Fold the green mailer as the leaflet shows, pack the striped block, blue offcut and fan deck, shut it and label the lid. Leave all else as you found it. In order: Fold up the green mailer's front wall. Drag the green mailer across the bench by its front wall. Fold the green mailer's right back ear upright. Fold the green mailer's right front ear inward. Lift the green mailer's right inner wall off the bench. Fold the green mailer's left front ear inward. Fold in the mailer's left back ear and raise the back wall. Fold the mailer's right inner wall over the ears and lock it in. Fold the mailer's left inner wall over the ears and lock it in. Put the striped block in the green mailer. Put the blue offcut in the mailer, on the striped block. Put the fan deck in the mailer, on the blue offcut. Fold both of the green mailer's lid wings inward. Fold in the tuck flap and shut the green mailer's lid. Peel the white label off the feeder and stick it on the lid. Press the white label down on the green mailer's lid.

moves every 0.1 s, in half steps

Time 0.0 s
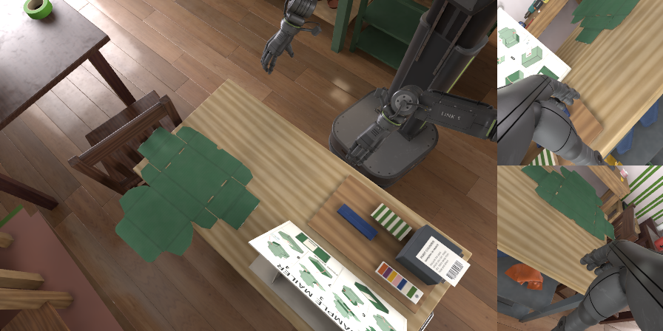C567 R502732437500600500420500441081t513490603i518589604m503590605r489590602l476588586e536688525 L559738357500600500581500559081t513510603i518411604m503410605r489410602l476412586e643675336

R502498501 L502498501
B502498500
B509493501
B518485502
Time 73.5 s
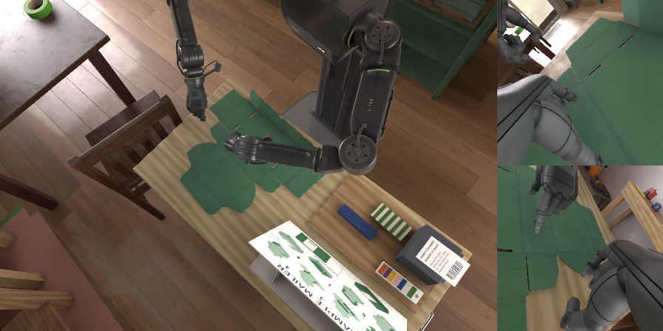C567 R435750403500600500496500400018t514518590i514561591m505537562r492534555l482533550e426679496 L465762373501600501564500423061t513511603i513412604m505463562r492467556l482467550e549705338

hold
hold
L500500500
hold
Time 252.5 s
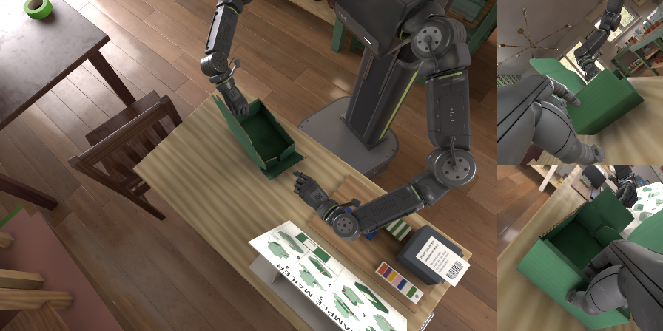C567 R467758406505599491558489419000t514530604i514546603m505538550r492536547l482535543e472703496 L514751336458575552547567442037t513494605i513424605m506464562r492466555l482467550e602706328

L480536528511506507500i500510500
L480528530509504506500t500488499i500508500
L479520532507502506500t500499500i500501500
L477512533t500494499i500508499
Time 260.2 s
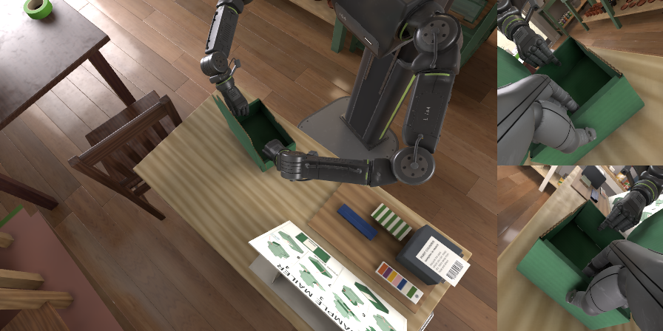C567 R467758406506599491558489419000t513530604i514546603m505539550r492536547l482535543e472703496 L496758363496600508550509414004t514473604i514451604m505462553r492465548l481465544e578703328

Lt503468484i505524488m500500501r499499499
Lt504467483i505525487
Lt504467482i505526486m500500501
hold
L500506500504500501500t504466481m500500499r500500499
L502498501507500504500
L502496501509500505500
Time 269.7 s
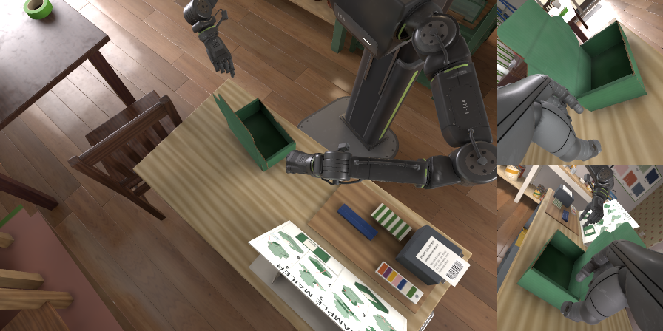C567 R460726427512597479546476415019t513518604i513561606m505536562r492534556l482533550e475689521 L511738345493600505585509448025t513487604i513435605m505464562r491466555l482467550e606688321

hold
R503498505 L504498501
R503500505 L504498501
hold
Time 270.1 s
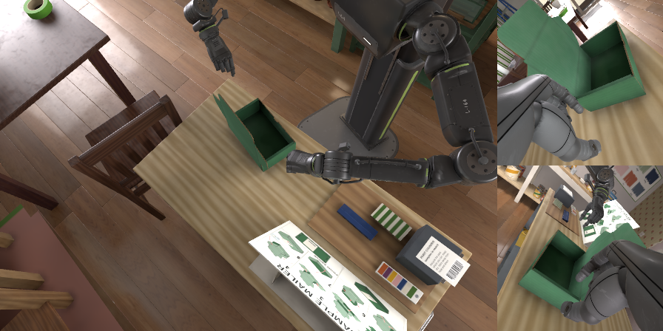C567 R460726428512597479546476415019t513518604i513561606m505536562r492534556l482533550e475689522 L511738345493600505585509448025t513487604i513435605m505464562r491466555l482467550e606688321

hold
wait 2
Lt500502501i500497501m500500503
Lt500508501i502490501m499498515
Lt500516501i504485501m498484533
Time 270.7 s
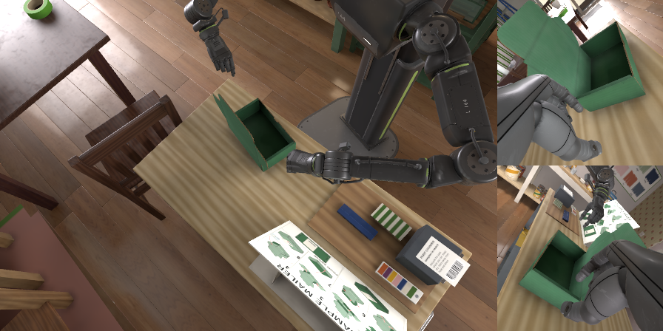C567 R460726428512597479547476415019t513518604i513561606m505536562r492534556l482533550e475689522 L512738345493600505585509448028t513488605i513433606m505464564r491466555l482467550e607687321

Lt500519498i505482498m500456538
Lt500515498i505488499m501454527
Lt500508498i504492498m502466509
Li502496499m501483500
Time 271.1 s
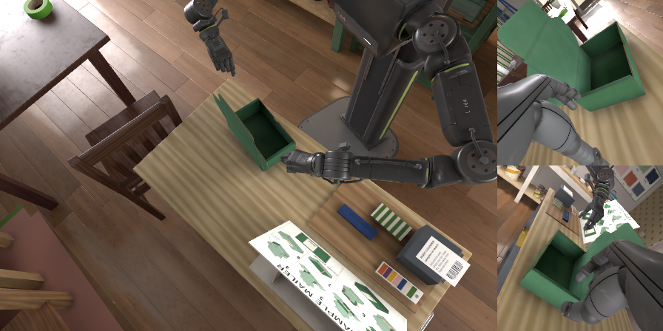C567 R460726428512597479547476415019t513518604i513561606m505536562r492534556l482533550e475689522 L512738345493600505585509448081t513509604i519413605m505418606r491466555l482467550e607687321

hold
hold
R501492502 L502494501
R501482502e499482498 L502482501e496482499
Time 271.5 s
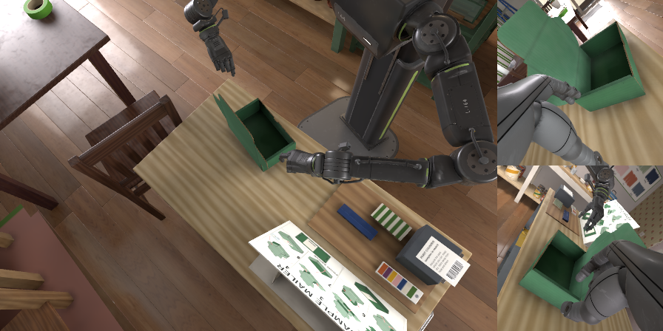C567 R460726428512597479547476415019t513518604i513561606m505536562r492534556l482533550e475689522 L512738345493600505585509448081t513510603i520411604m505411605r491466555l482467550e607687321

R501464502e499466498 L502466501e496464499
R502448501e499450498 L501450502e498450499
R502436501e499444498 L503436503e498444499
R502436501e499442498 L503434503e498442499
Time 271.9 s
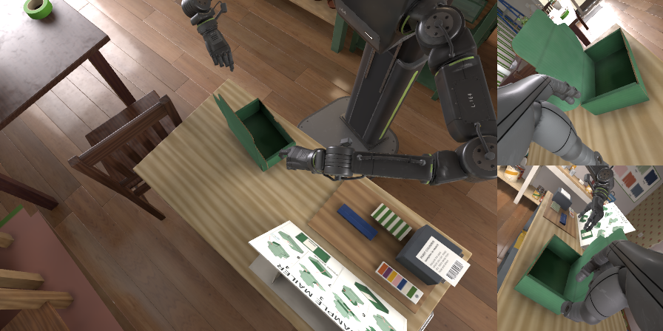C567 R460719428512597479546476415019t513518604i513561606m505536562r492534556l482533550e475681522 L512732345493600505585509448081t513511603i520411604m505411605r491466555l482467550e607680321

R502438501e499444498 L502436501e498442499
R502440501e499444498 L502440501e496444499
R502444501e499448498 L500444500e496448499
R502450501e499452498 L502450501e496452499
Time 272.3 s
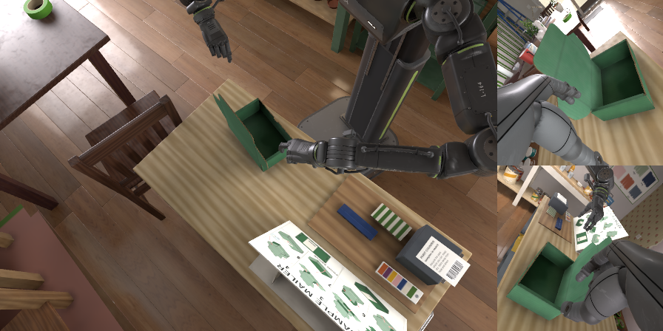C567 R460707428511597479546476415019t513518604i513561606m505536562r492534556l482533550e475671522 L512720345493600505585509447081t513511603i520411604m505411605r491466555l482467550e607670321

R501454502e501456498 L502454501e498456499
R501454502e501454498 L502454501e498454501
R501448502e501448498 L501448502e498450501
R502448501e499446498 L501448502e496448501
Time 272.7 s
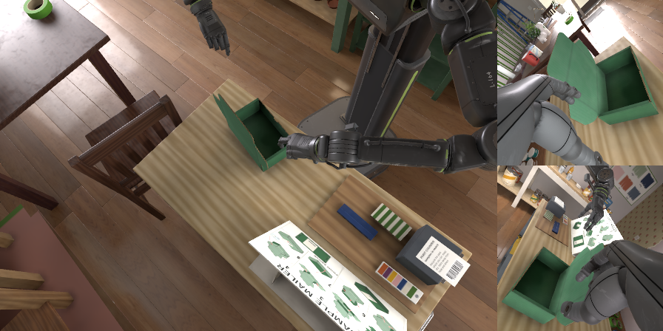C567 R460699428512597479546476415019t513518604i513561606m505536562r492534556l482533550e475663522 L512712345493600505585509448081t513511603i520411604m505411605r491466555l482467550e607662321

R502456501e499450498 L501456502e496450501
R502472501e499466498 L502472501e496466501
hold
L502496501
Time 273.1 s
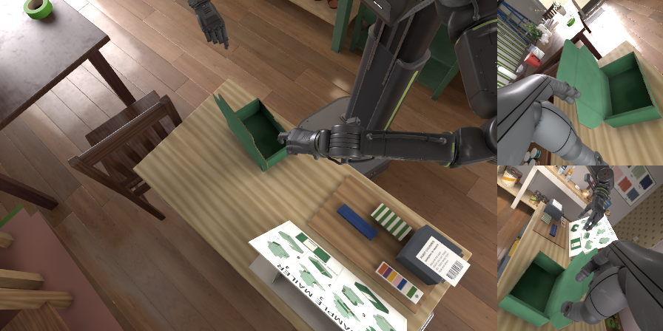C567 R460694428512597479547476415019t513518604i513561606m505536562r492534556l482533550e475656522 L512706345493600505585509448081t513511603i520411604m505411605r491466555l482467550e607655321

hold
hold
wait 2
Le499516504
Le500532508
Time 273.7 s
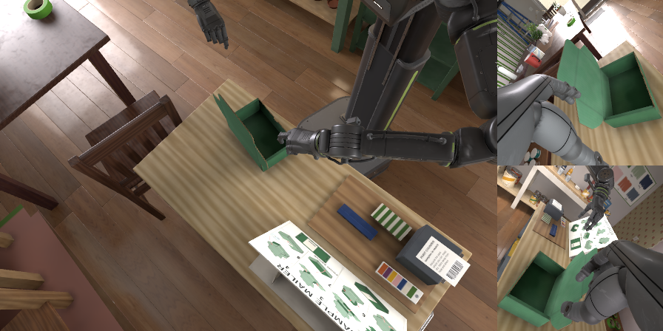C567 R460694428512597479547476415019t513518604i513561606m505536562r492534556l482533550e475656522 L512706345493600505585509447081t513511603i520411604m505411605r491466555l482467550e607656321

Le501546513
Le500550515
Le499556518
Le497556520
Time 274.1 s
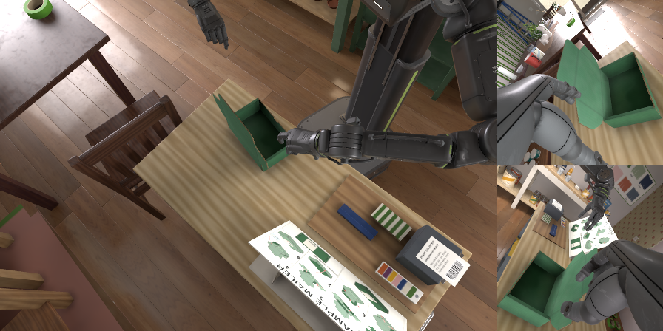C567 R460694428512597479547476415019t513518604i513561606m505536562r492534556l482533550e475656522 L512706345493600505585509447081t513511603i520411604m505411605r491466555l482467550e607663324

hold
Le497526510
hold
hold
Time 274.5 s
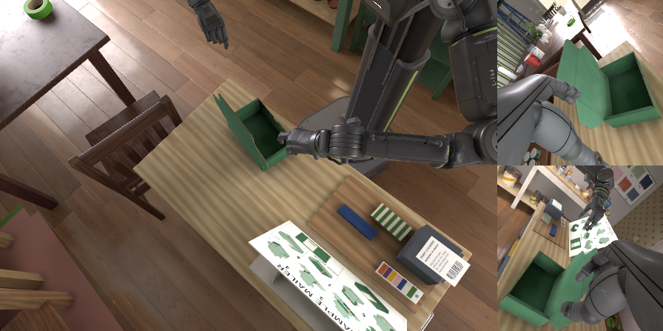C567 R460694428512597479547476415019t513518604i513561606m505536562r492534556l482533550e475656522 L512706345493600505585509448081t513511603i520411604m505411605r491466555l482467550e607669326

hold
hold
Le497512505
Le494528513
Le492544521
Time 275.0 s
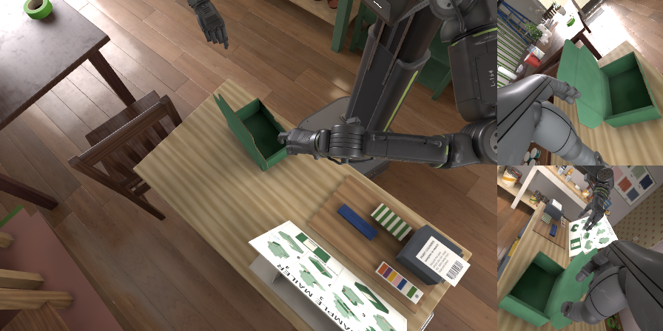C567 R460694428512597479547476415019t513518604i513561606m505536562r492534556l482533550e475656522 L512706345493600505585509448081t513511603i520411604m505411605r491466555l482467550e607671327

Le489554526
Le489546524
hold
hold
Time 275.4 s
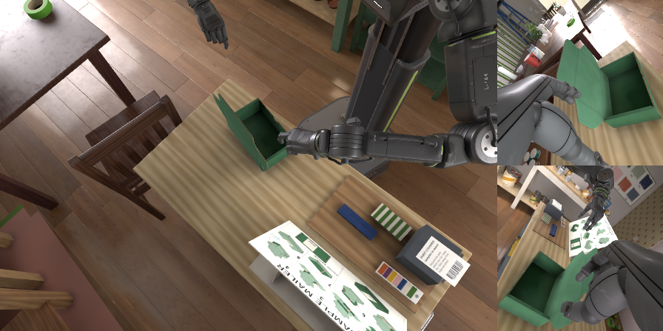C567 R460694428512597479547476415019t513518604i513561606m505536562r492534556l482533550e475656522 L512706345493600505585509447081t513511603i520411604m505411605r491466555l482467550e606678330

hold
L506506500500494500500i500502501m500501500
L528542487499466498500t500495501i500507501m500505500
L553582471499436496500
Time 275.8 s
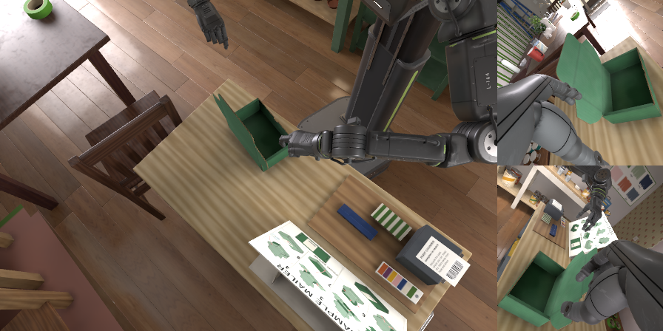C567 R460694428512597479547476415019t513518604i513561606m505536562r492534556l482533550e475656522 L514710344493600504590508457081t513508604i520416605m505414605r491466555l482467550e608678331

L579608459499416496500t500495501m500505500
L593610453499412498500t500490502i500503501m500504501l501500499e608492537
L603602449499416498500t500499500i500499500m500502500l501500500e602498546
L610594445499420498500i500499500e595506556
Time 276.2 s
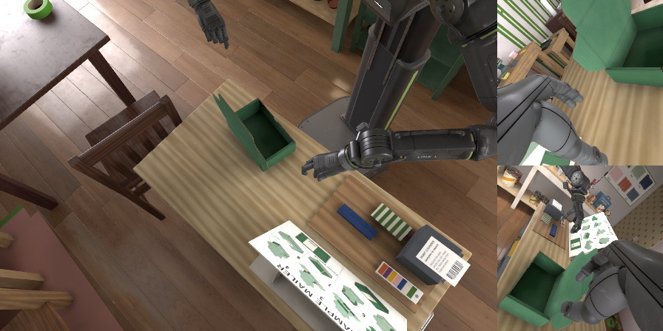C567 R460694428512597479547476415019t513518604i513561606m505536562r492534556l482533550e475656522 L529728335494600501600506506071t513502605i520418606m505418606r491466555l482467550e627676336

L626584439499422498500t500503499e597506570
L645576429499424496500e599510587
L666568422499426496500e599508601
L677562417497430495500e588506604
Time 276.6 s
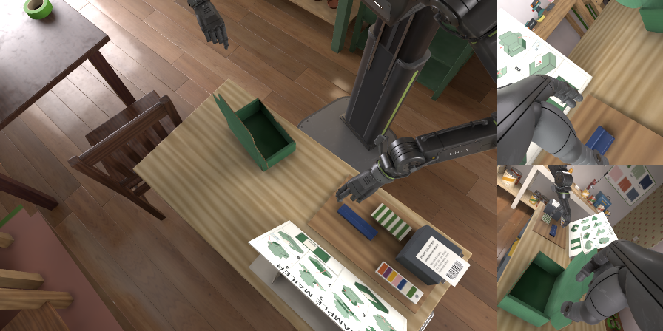C567 R460694428512597479547476415019t513518604i513561606m505536562r492534556l482533550e475656522 L549740325495600500590505543074t513504604i520417605m505418605r491466555l482467550e644677349

L666556422497442495500e568500587
L641554430497456495500e546498562
L602552444499472496500e521498530
L568552456499486498500
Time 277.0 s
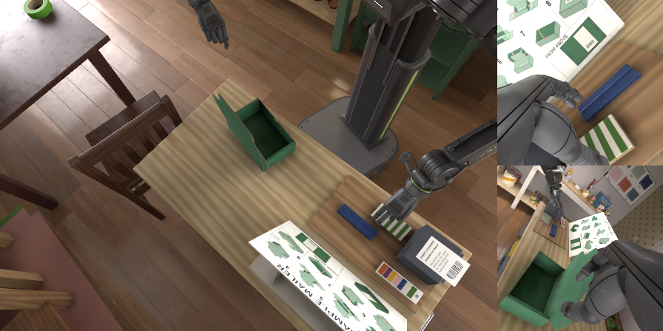C567 R460694428512597479547476415019t513518604i513561606m505536562r492534556l482533550e475656521 L574749312497600498575504567074t513504604i520417605m505418605r491466555l482467550e653676361

L542548468
L528544479
L516528488
hold
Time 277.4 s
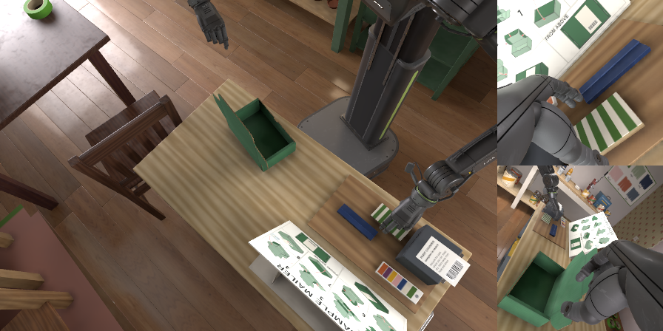C567 R460694428512597479547476415019t513518604i513561606m505536562r492534556l482533550e475656521 L580757307497600498573504568074t513504604i520417605m505418605r491466555l482467550e652677360

hold
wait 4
L499500502
hold
hold
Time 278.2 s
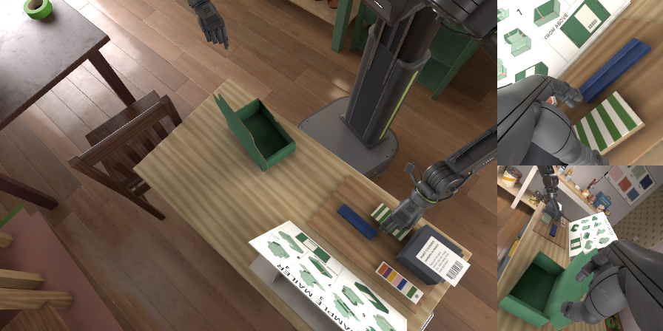C567 R460694428512597479547476415019t513518604i513561606m505536562r492534556l482533550e475656521 L580758307498600497573503568074t513504604i520417605m505418605r491466555l482467550e652677360

L500498500
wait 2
L500516500t500494500i500505500m500506500
L500532500t500488500i500511500m500511500
L500538500500502500500t500488500i500511500m500512500
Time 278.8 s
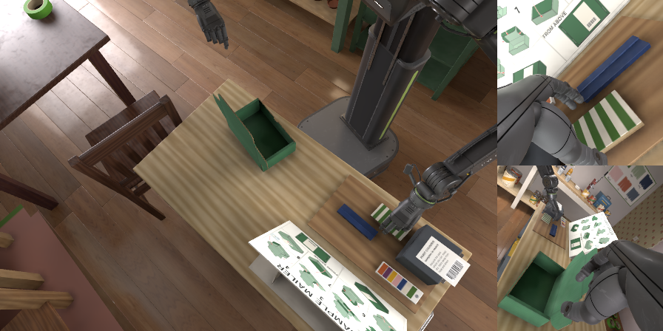C567 R460694428512597479547476415019t513518604i513561606m505536562r492534556l482533550e475656521 L579760307498600497573503568063t513498605i520423606m505423605r491466555l482467550e651679360

L500532500t500488500i500511500m500512500
L500520500t500497500i500501500m500501500
Lt500492500i500501500m500502500r500500499l500500499
Lt500490500i500501500m500503499r500500498l500500498
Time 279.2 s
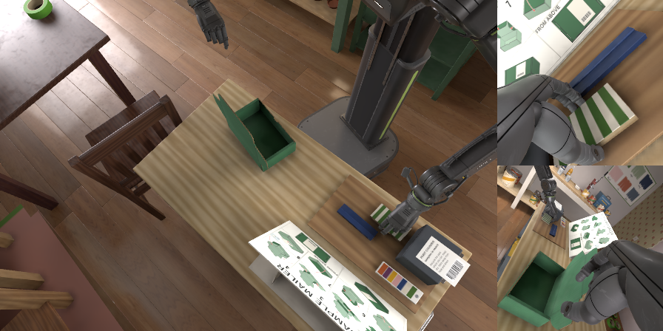C567 R460694428512597479547476415019t513518604i513561606m505536562r492534556l482533550e475656521 L579764307498600497574503567053t513494604i520428606m505429605r491466555l482467550e649680359

Lt501487499i500504500m500505499r500500497
L502502501t501487499i499505500m500506499l500500498
Lt501486499i499506500m500507499r500500498l500500498
Lt501484499i499507500m500508499r500500498
Lt501483498i500508499m500509498l501499498
Lt502481498r500499498
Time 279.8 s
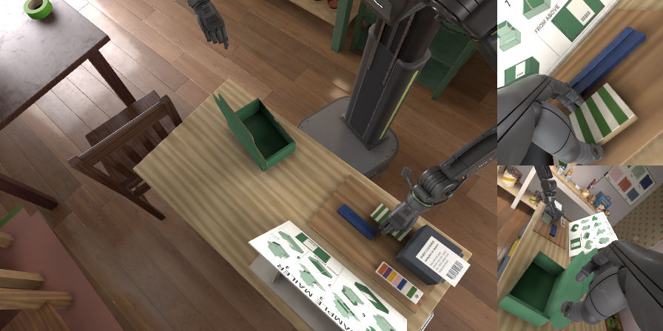C567 R460694428512597479547476415019t513518604i513561606m505536562r492534556l482533550e475656521 L579764307498600498574503567050t512492604i520429606m506429605r491467551l482467546e649680359

L502500501
L502492501t502479497i499509500m499510499r500499498l500499498
L502480501t502477497
L501464502t502477496i499510499m499511498r500499498
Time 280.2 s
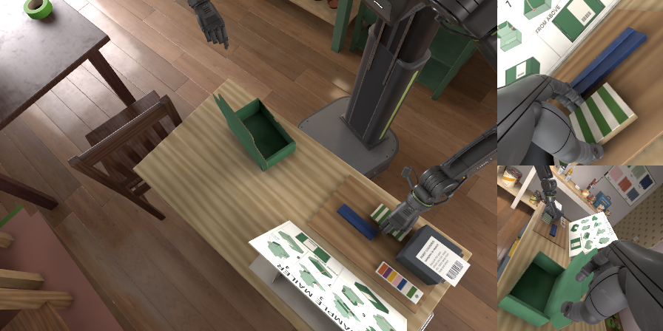C567 R460694428512597479547476415019t513518604i513561606m505536562r492534556l482533550e475656521 L579763307498600498574503567050t513492604i520429606m505429605r492465549l482465544e649680359

L501454502t501476496i499512499m500512497l500500499
L501462502
hold
Lm500512498r500499499
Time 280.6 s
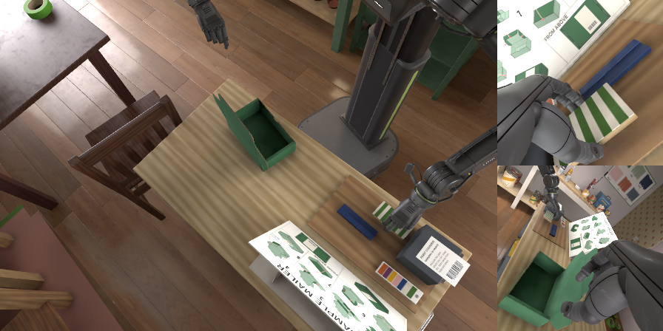C567 R460694428512597479547476415019t513518604i513561606m505536562r492534556l482533550e475656522 L579757307498600497574503567050t513492605i519429605m505430605r492465548l482465543e652676359

hold
hold
L487486511
L471472523500502500500
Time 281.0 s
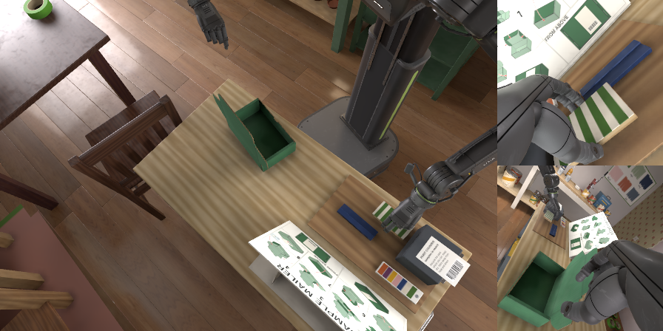C567 R460694428512597479547476415019t513518604i513561606m505536562r492534556l482533550e475656521 L579756307498600498574503567050t513492605i519429605m505429605r492464547l482465543e652677359

L447464537500504500500
L429464547500506500500
R501500502 L408464558500508500500
L396466565500508500500
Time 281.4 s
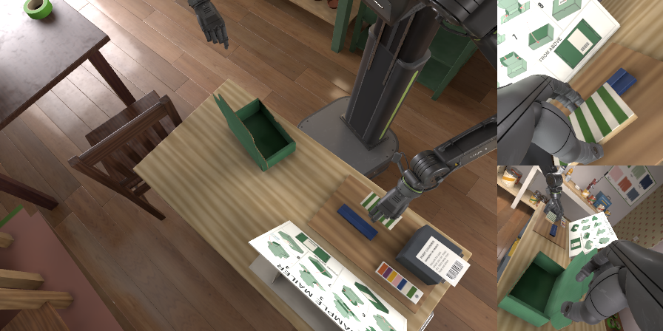C567 R460694428511597479547476415019t513518604i513561606m505536562r492534556l482533550e475656521 L568751315498600498576503565050t513492605i519429605m505429605r492464547l482465543e650681361

L381468572499508502500
L372472577499508502500
L344472589496510507500
L316472598492510514500
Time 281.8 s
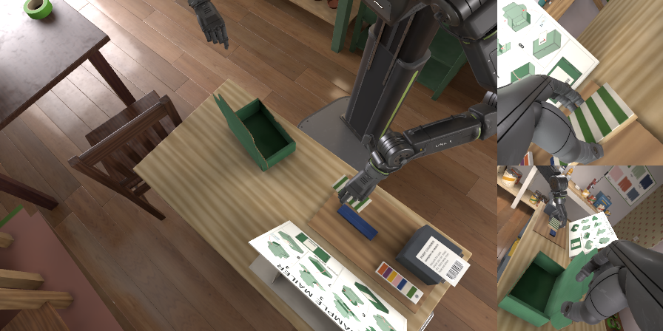C567 R460694428511597479547476415019t513518604i513561606m505536562r492534556l482533550e475656522 L546746327497600497579504562050t513492605i519429605m505429605r492464547l482465543e638694362

L298476614488510522500
L298480628486510523500
L326486640489508518500e357572580
L359492647493506511500
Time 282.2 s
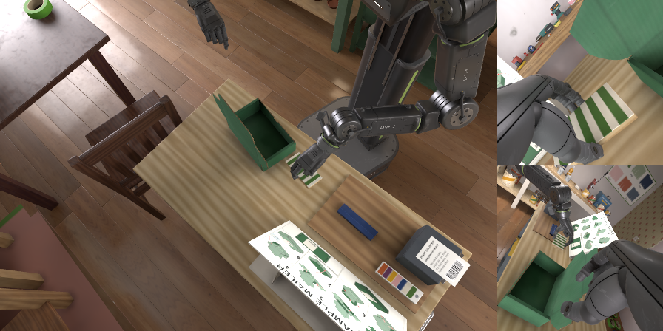C567 R460694428512597479547476415019t513518604i513561606m505536562r492534556l482533550e475656522 L512743347486599490581517557050t513492605i519429605m505429605r492464547l482465543e612711373

L387498644497504505500e395532573
L403500638499504504500e406516543
L416502620e416506519
L430508599e424502519
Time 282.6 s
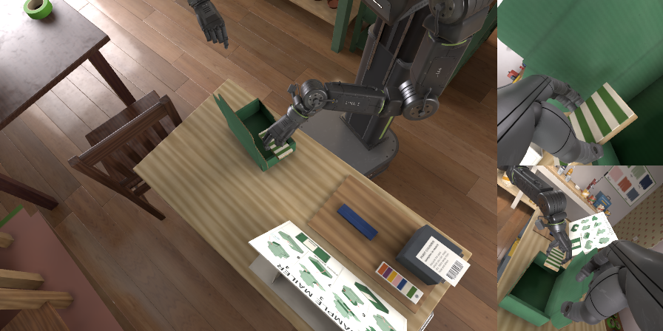C567 R460694428511597479546476415019t513518604i513561606m505536562r492534556l482533550e475656522 L495742369484598488581520555050t513492605i519429605m505429605r492464547l482465543e595715382

L442526576505502497500
L453544558509502490500
L464564540512502485500
L472574528513500481500
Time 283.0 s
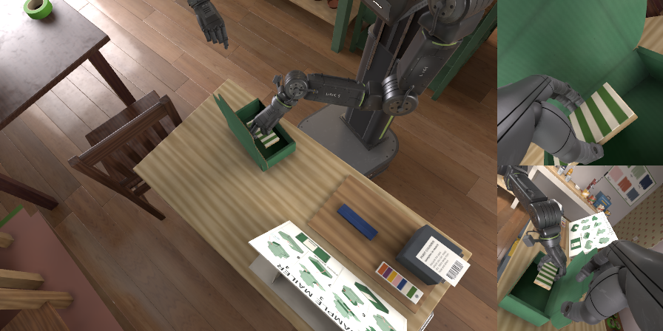C567 R460694428512597479547476415019t513518604i513561606m505536562r492534556l482533550e475656522 L484749383488599492582514555050t513492605i519429605m505429605r492464547l482465543e584714387

L481572516510500484500
L490562508509500488500e469492494
L495550503e478494482
L500540500503500497500e485494479
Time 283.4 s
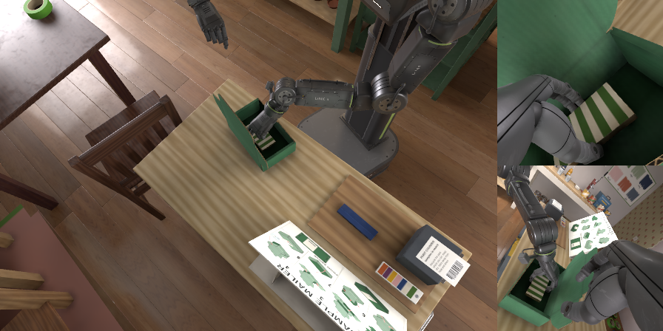C567 R460694428512597479546476415019t513518604i513561606m505536562r492534556l482533550e475656522 L481761385497600497583504555050t513492605i519429605m505429605r492464547l482465543e578713388

L501528498e489496487
L502518499
hold
hold
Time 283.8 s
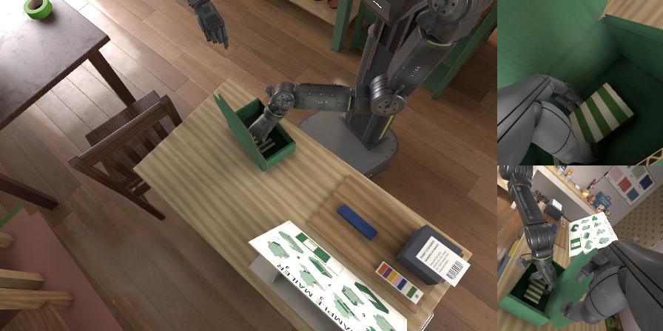C567 R460694428512597479547476415019t513518604i513561606m505536562r492534556l482533550e475656522 L481764385497600498583503555050t513491605i519429605m505429605r492464547l482465543e577713386

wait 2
Lt500488499i500506500m500506499
Lt500499500i500500501m500501500
Lt500501500i500499500m500499500
Lt500502500i500499500m500499500
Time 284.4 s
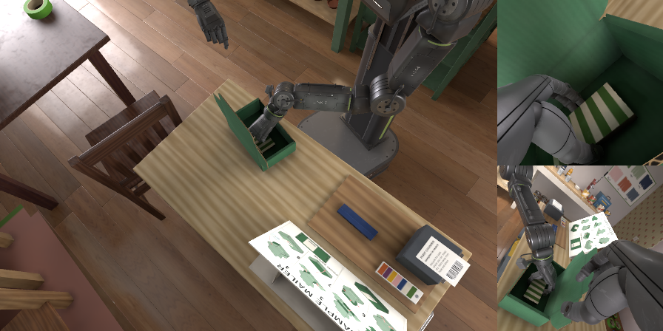C567 R460694428512597479547476415019t513518604i513561606m505536562r492534556l482533550e475656522 L481765385497600498583503555052t513493604i520428606m505428605r492464547l482465543e576713386

Lt500502500i500498500m500498500
Lt500503500i500497500m500497500
Lt500510500i500492500m500492500r500500501l500500501
Lt500510500i500495500m500494500r500502505l500501504
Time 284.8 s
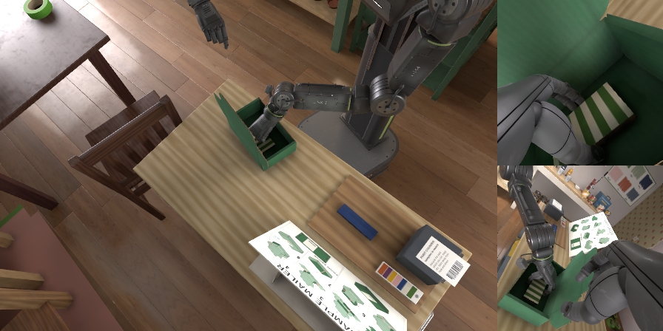C567 R460694428512597479547476415019t513518604i513561606m505536562r492534556l482533550e475656522 L481765385497600498583503555059t513495605i520423606m505424605r492464547l482465543e576713386

Lt500510500r500501504
Lt500507499l500501502
Lt500504499r500502503l500500501
Lt500494501i500501500m500503500r500501504l501501503
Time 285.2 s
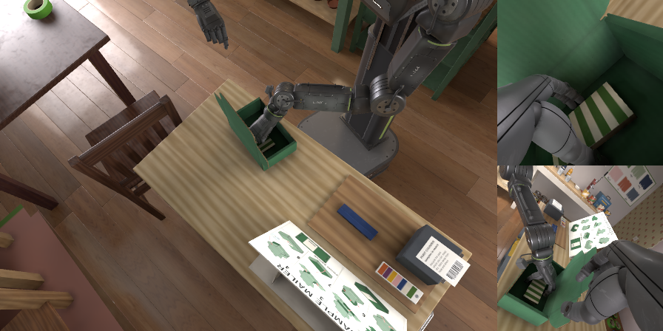C567 R460694428512597479546476415019t513518604i513561606m505536562r492534556l482533550e475656522 L481765385498600498583503555071t513504604i520421606m505420605r492466552l482466547e576713386

L504484501499500502500t500483502i500506501m500508500r500500501l501500501
L504458501499500504500t501473501i499510501m500512499r500500498l501499498
L504428501496500507500t501478499m500509499l501500498
L506406502493500511500t500511498i500494499m500493500r500500502l500501502
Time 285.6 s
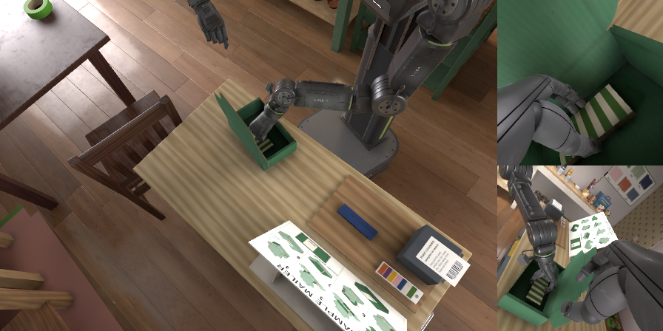C567 R460694428512597479546476415019t513518604i513561606m505536562r492534556l482533550e475656522 L481759385496600497583505555039t513482606i519429607m505431605r492467552l483466547e578713386

L518406494491500512500r500500502
L533422478491500512500l500500501
L554444452493500511500r500500501l500500501
L575462429494500509500t500502500l500500501e581498445
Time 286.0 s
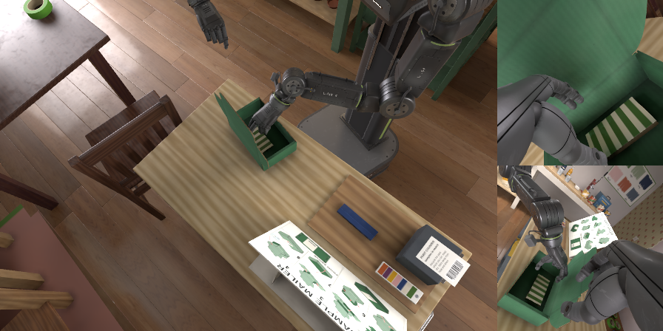C567 R460694428512597479546476415019t513518604i513561606m505536562r492534556l482533550e475656522 L485745382489599492583513555067t513500604i520420606m506421605r492467554l482467549e584714383

L593474409497498505500e593492432
L602482399500498500500e596482426
L609488388504494493500e597474424
L615490382509492488500
